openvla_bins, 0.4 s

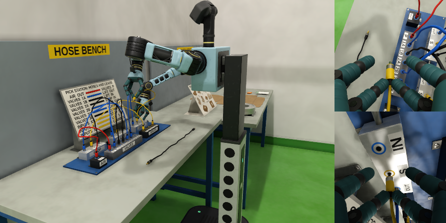R -193 38 1800, -24 97 -6, 76 15 -63, 40, tips 19 -28 131, 19 28 131, -19 10 131, -19 -8 130. L -179 -92 1406, -8 96 -26, -98 -3 18, 40, tips 19 28 131, 19 -28 131, -19 -9 132, -19 9 131. Base. Camera 574, -2 -97 -25

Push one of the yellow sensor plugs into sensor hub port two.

128 122 126 128 128 128 91 128 128 128 128 128 128 128 128 128 128 128 128 128 128 128 128 128 128 92 128 128 128 128 128 128 128 128 128 128 128 128 128 128 128
